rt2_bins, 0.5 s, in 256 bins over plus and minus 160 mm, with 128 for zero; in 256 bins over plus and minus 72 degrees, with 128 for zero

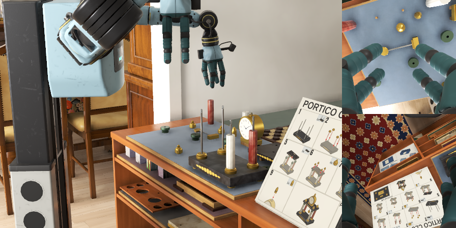R 268 -230 424, 0 0 -100, 0 100 0, 112, tips 19 -66 131, 19 66 131, -19 66 131, -19 -66 131. L 397 539 204, 10 1 -100, 26 -97 1, 39, tips 18 27 131, 19 -27 131, -19 -27 131, -19 27 131. Base. Camera 276 -1463 603, -2 97 -25, 100 1 -2

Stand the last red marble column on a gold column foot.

0 128 128 128 128 128 128 0 128 128 128 128 128 128 128 128 128 128 128 128 112 202 93 128 128 128 167 128 128 128 128 128 128 128 128 128 128 128 128 128 128 128
